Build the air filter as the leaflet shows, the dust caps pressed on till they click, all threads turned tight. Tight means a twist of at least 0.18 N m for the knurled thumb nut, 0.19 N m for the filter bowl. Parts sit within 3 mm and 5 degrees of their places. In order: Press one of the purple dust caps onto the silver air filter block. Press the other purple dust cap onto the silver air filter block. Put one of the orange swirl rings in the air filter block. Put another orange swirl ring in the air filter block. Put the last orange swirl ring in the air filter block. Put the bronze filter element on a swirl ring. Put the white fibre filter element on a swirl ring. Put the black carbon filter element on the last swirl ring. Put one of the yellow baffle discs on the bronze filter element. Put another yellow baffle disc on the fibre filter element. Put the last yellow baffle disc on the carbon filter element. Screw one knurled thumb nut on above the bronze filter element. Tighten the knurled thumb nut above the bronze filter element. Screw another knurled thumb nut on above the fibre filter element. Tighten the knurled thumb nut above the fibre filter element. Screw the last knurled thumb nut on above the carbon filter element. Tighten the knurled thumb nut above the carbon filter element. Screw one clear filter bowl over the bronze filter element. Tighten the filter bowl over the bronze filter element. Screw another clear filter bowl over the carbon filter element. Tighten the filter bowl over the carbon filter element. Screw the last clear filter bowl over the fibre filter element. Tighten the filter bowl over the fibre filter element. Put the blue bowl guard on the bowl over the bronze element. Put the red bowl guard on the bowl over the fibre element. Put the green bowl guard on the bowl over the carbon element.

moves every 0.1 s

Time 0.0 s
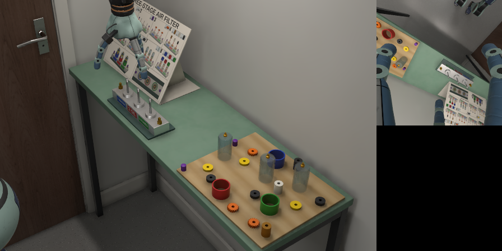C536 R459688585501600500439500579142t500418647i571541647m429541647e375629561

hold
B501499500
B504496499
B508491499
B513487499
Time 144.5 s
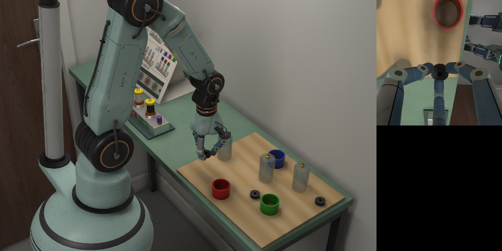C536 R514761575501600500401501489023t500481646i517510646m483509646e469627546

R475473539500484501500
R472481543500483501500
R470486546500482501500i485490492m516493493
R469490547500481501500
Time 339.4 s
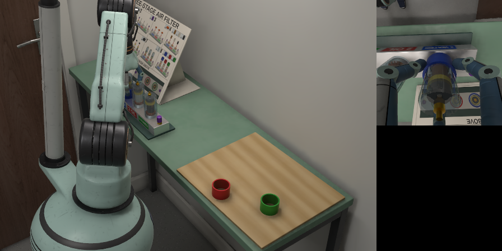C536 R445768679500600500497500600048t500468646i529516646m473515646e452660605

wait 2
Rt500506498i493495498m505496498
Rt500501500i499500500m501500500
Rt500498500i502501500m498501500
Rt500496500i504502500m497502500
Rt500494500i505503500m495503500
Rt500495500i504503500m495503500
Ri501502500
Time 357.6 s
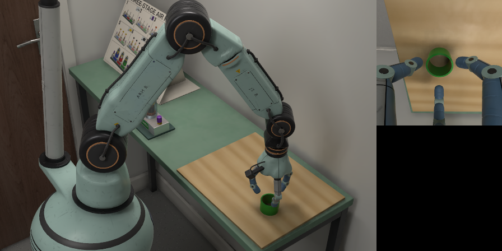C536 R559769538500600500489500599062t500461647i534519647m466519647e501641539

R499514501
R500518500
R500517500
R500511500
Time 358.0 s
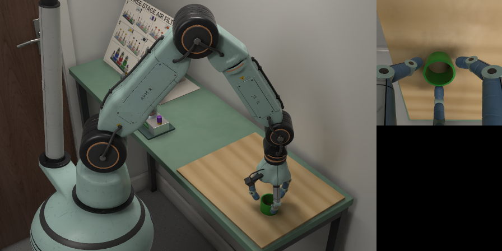C536 R559775538500600500489500599062t500461647i534519647m466519647e505644539

R500505500
R500501500
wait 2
Rt500505500i495497500m505498500
hold
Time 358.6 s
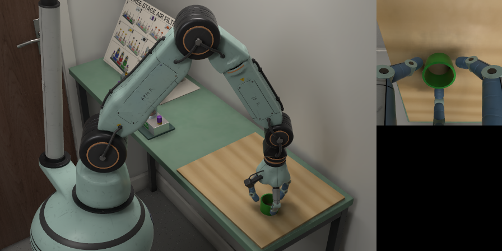C536 R559776538500600500489500599060t500462647i533519647m467519647e506644539

Rt500505500i495497500m505497500
Rt500505500i495497500m505497500
Rt500505500i495497500m505497500
Rt500502499i496498498m504498498
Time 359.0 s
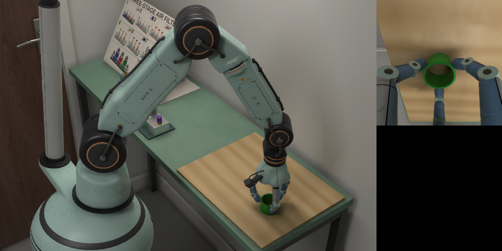C536 R559776538500600500489500599050t500467647i529516647m471517647e506644539

Rt500506497i491495496m509495496
Rt500511496i486492494m514492494
R500499500i486492495m514492495
R500493500
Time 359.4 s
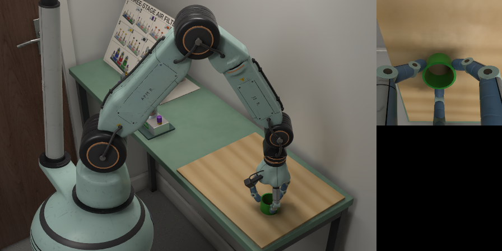C536 R559776538500600500489500599048t500468646i528516646m472516646e506644539

R500484501
R498470503
R494459506
R488454513
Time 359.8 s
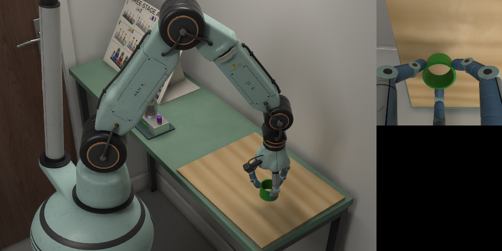C536 R557761540501600500489500599048t500468646i528516646m472516646e497638539

R483454520
R478460527
R473466533
R469474537
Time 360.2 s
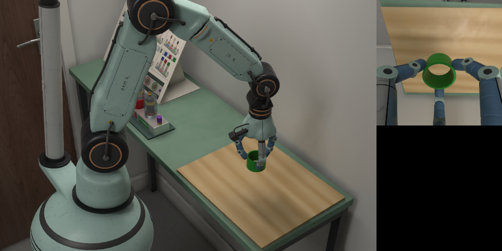C536 R549746551501600500489500599048t500468646i528516646m472516646e480630542

R466480539
R465486541
R464490542
R464494543
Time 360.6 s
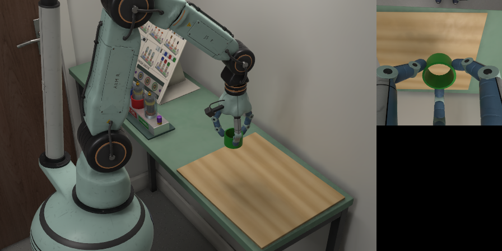C536 R532739570501600500489501599048t500468646i528516646m472516646e467626542

R464497542
R463499543
R464500543
R464501543500500501500
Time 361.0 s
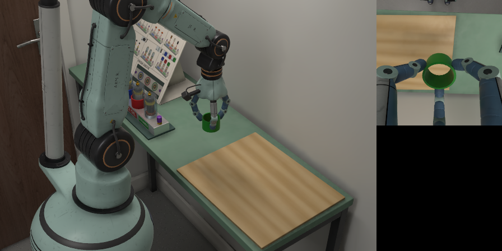C536 R516738589501600499489501599048t500468646i528516646m472516646e462625542

R464501543
R464501543
R463501543
R464501543
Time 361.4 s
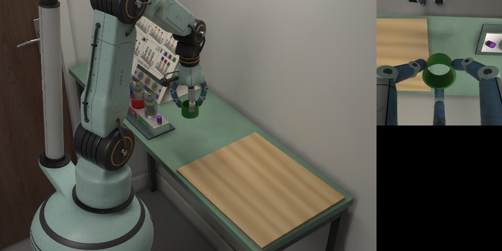C536 R500738607501600499489501599048t500468646i528516646m472516646e462626546

R463501544
R464501544m513491495
R463501544
R463501544
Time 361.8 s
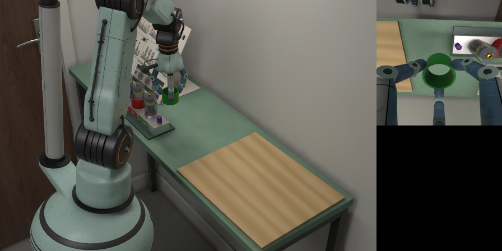C536 R484738626500600499489501599048t500468646i528516646m472516646e463628555

R464502543
R465502542
R468504538
R477509528501500500500
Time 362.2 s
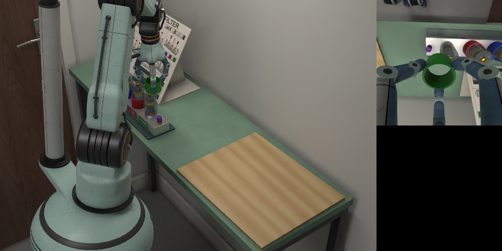C536 R470739643500600499489501599048t500468646i527516646m472516646e462632567

R486514518
R493516508
R498516502
R500510500
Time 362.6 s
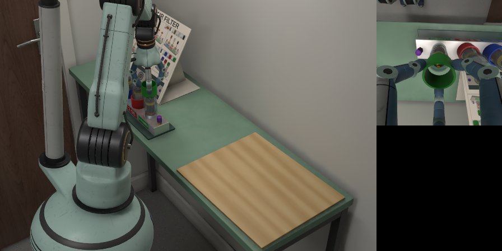C536 R467746646500600500489500599048t500468646i527516646m472516646e461635574

hold
hold
hold
R500503499
R500507499
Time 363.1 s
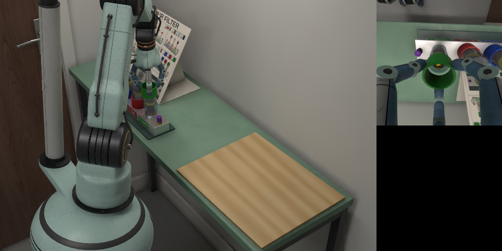C536 R467747646500600500489500599048t500468646i527516646m472516646e461635574

R500508499
R500506500
hold
R500501500
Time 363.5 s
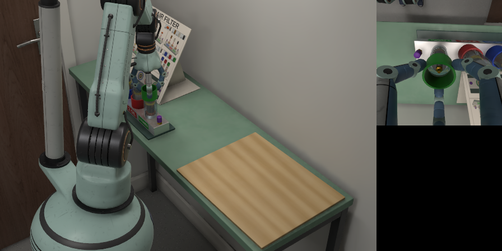C536 R467749646500600500489500599048t500468646i527516646m472516646e462636575

hold
hold
R500503500
R500508500
R500516500
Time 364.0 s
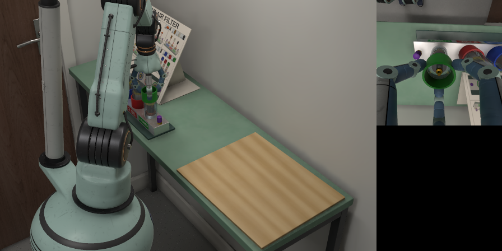C536 R467751646500600500489500599048t500468646i527516646m472516646e462636576

R500522500
R501524500
R501525500
R500523500
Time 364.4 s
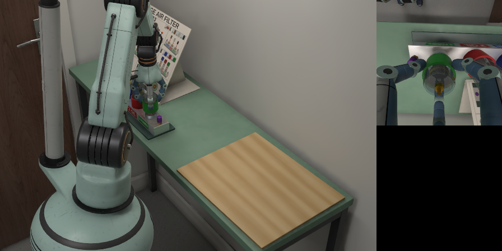C536 R468762646500600500490500599048t500468646i527516646m472516646e463640582

R499522500
R500516500
R500510500
R500504500
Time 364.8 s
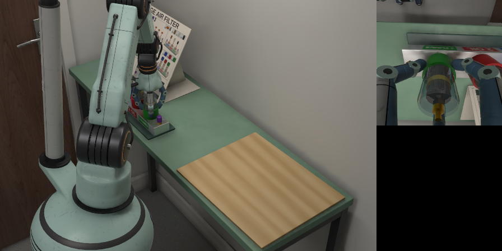C536 R468768646500600500490500599048t500468646i527516646m472516646e463643586

Rt500511497i488491496m514492496
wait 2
Rt500506498i493496498m507496498
Rt500501500i499500500m499500500
Rt500498500i501502500m498501500
Rt500496500i503502500m496502500
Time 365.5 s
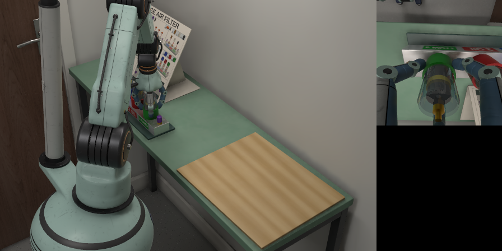C536 R468768646500600500490500599051t500466646i529516646m471517647e463643586

Rt500494500i506504500m495503500
Rt500494500m495503500
Rt500497500m497502500
hold
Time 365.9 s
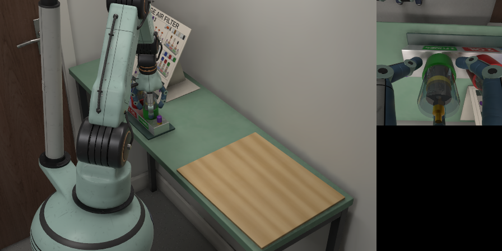C536 R468768646500600500489500599064t500460646i535520646m466520647e463643586

hold
hold
R500496500
R500491500
R499482500
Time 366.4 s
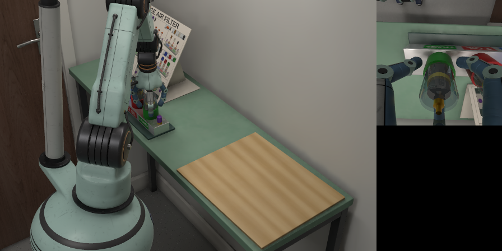C536 R468765646500600500489500599064t500460646i535520646m466520647e463642585

R499470500
R498460498
R496454497
R493452496
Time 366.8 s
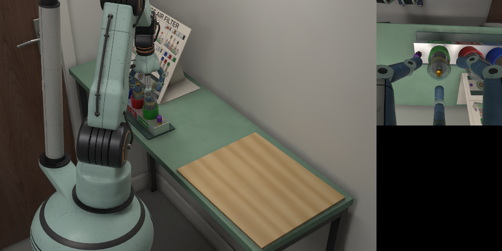C536 R466748645500600501489499599064t500460646i535520646m465520647e461636575

R489453493
R484460489
R479471486
R480482487
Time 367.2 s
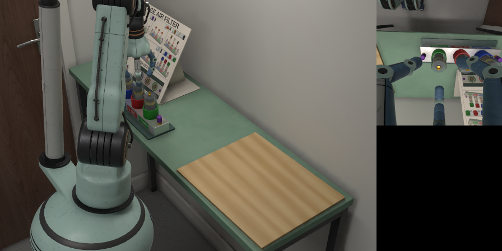C536 R458732640501600501489499599064t500460646i535520646m465520647e458630563

R484492489
R491498494
R496500498
hold
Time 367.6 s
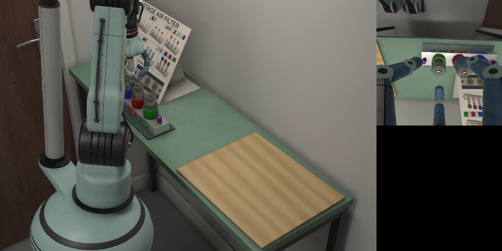C536 R455731637500600500489500599064t500460646i535520646m465520647e457628560

hold
hold
hold
hold
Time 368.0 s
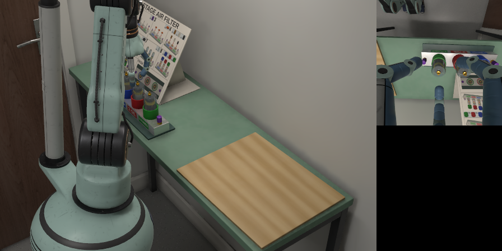C536 R455731637500600500489500599064t500460646i535520646m465520647e457628560

hold
hold
